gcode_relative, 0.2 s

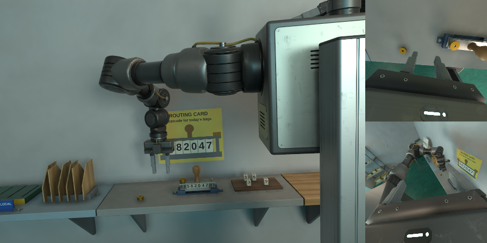R 320 37 589, 7 95 -29, 98 -13 -18, 110. L 471 514 108, 0 0 -100, -5 -100 0, 43. Base. Camera -656 280 451, 98 12 -13, 11 -99 -7

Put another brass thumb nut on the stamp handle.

T2 G91 G1 X-10.9 Y26.6 Z-18.9 A-0.2 B0.1 C21.3 S43.4
